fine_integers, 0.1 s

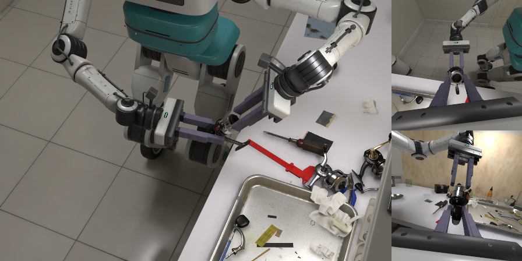R 398 311 887, -17 98 -12, 98 18 0, 31. L 391 356 964, 10 -60 -79, -96 -27 8, 39. Camera 1175 630 1954, -56 -28 -78, -40 92 -5
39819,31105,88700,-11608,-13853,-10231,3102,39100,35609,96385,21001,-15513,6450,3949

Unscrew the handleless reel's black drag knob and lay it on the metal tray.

39814,31083,88765,-11591,-13836,-10245,0,39139,35507,96288,17357,-20733,7961,3949
